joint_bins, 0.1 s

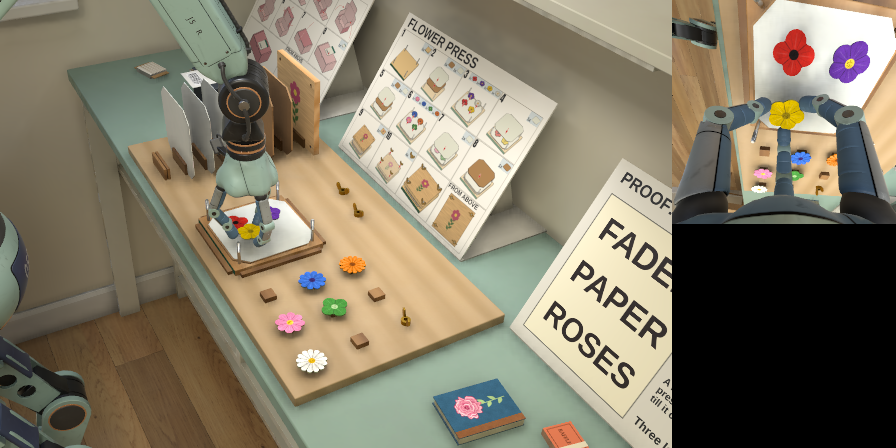R joints 12 31 114 4 28 -1, 423 -89 863, 0 1 -100, 97 -24 0, 38, tips 0 -25 147, 24 14 147, -24 14 146. Torso joints 283. Base. Camera 161 -1090 1632, 31 75 -59, 93 -36 3

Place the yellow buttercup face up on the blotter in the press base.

128 130 128 128 127 127 42 128 128 128 128 128 128 128 128 128 128 128 128 128
